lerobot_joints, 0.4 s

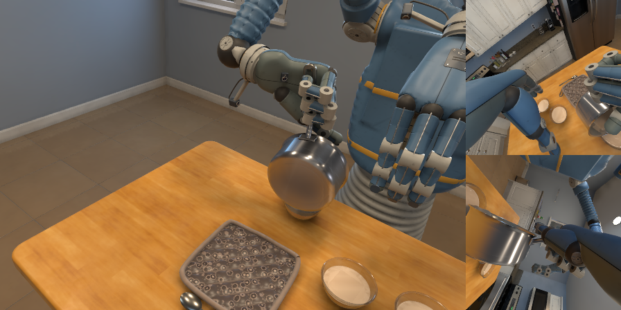R joints 134 8 -11 97 -96 88 -42, 731 -145 307, 71 66 -23, -67 74 8, 0, tips 109 152 125, 40 74 98, 9 72 90, -22 67 79. L joints 137 10 51 97 97 52 -99, 714 -2 302, 0 0 -100, -100 0 0, 154, tips 26 17 196, 37 -167 198, 7 -168 200, -22 -169 194. Torso joints 335. Camera 1306 8 609, -71 -44 -55, -57 82 9
{"right_j1.pos": 134.4, "right_j2.pos": 7.9, "right_j3.pos": -10.7, "right_j4.pos": 97.4, "right_j5.pos": -95.9, "right_j6.pos": 87.6, "right_j7.pos": -42.3, "right_grip.pos": 0, "right_thumb_x.pos": 108.8, "right_thumb_y.pos": 151.9, "right_thumb_z.pos": 125.1, "right_index_x.pos": 40.4, "right_index_y.pos": 73.9, "right_index_z.pos": 98.2, "right_middle_x.pos": 8.6, "right_middle_y.pos": 72.3, "right_middle_z.pos": 90.4, "right_ring_x.pos": -22.0, "right_ring_y.pos": 67.0, "right_ring_z.pos": 79.1, "left_j1.pos": 137.4, "left_j2.pos": 10.4, "left_j3.pos": 50.8, "left_j4.pos": 97.0, "left_j5.pos": 97.1, "left_j6.pos": 52.2, "left_j7.pos": -99.5, "left_grip.pos": 100, "left_thumb_x.pos": 26.4, "left_thumb_y.pos": 17.3, "left_thumb_z.pos": 196.4, "left_index_x.pos": 37.1, "left_index_y.pos": -167.1, "left_index_z.pos": 198.5, "left_middle_x.pos": 7.1, "left_middle_y.pos": -167.7, "left_middle_z.pos": 199.6, "left_ring_x.pos": -22.1, "left_ring_y.pos": -168.6, "left_ring_z.pos": 193.7, "t1.pos": 334.9}

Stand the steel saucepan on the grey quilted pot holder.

{"right_j1.pos": 133.8, "right_j2.pos": 7.1, "right_j3.pos": -11.2, "right_j4.pos": 94.4, "right_j5.pos": -94.4, "right_j6.pos": 86.1, "right_j7.pos": -33.3, "right_grip.pos": 0, "right_thumb_x.pos": 105.7, "right_thumb_y.pos": 152.8, "right_thumb_z.pos": 127.3, "right_index_x.pos": 40.5, "right_index_y.pos": 75.1, "right_index_z.pos": 96.5, "right_middle_x.pos": 8.8, "right_middle_y.pos": 73.7, "right_middle_z.pos": 88.2, "right_ring_x.pos": -22.1, "right_ring_y.pos": 68.6, "right_ring_z.pos": 77.9, "left_j1.pos": 137.5, "left_j2.pos": 10.5, "left_j3.pos": 50.9, "left_j4.pos": 97.0, "left_j5.pos": 97.2, "left_j6.pos": 52.2, "left_j7.pos": -99.6, "left_grip.pos": 100, "left_thumb_x.pos": 26.4, "left_thumb_y.pos": 17.3, "left_thumb_z.pos": 196.4, "left_index_x.pos": 37.1, "left_index_y.pos": -167.1, "left_index_z.pos": 198.5, "left_middle_x.pos": 7.1, "left_middle_y.pos": -167.7, "left_middle_z.pos": 199.6, "left_ring_x.pos": -22.1, "left_ring_y.pos": -168.6, "left_ring_z.pos": 193.7, "t1.pos": 334.5}
